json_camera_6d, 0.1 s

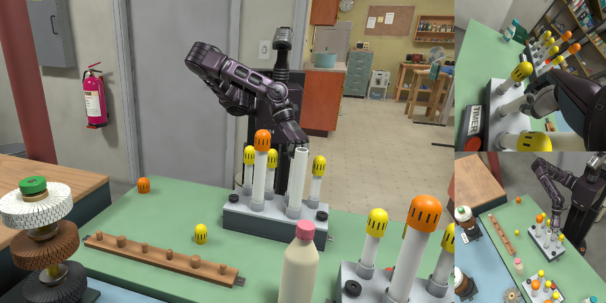R 202 25 891, -4 94 35, 56 31 -77, 19, tips 13 22 104, 20 53 105, 6 54 105, -8 36 47, -18 35 42. Base. Camera 1451, 3 -93 -37
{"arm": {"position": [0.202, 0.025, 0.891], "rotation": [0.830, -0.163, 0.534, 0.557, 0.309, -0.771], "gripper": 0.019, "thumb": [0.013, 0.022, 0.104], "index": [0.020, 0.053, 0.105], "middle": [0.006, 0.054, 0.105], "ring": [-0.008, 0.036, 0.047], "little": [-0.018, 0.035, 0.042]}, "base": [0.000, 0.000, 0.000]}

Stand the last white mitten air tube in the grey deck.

{"arm": {"position": [0.202, 0.030, 0.894], "rotation": [0.830, -0.163, 0.534, 0.557, 0.310, -0.771], "gripper": 0.004, "thumb": [0.013, 0.036, 0.100], "index": [0.019, 0.047, 0.103], "middle": [0.005, 0.047, 0.102], "ring": [-0.008, 0.036, 0.046], "little": [-0.018, 0.034, 0.043]}, "base": [0.000, 0.000, 0.000]}
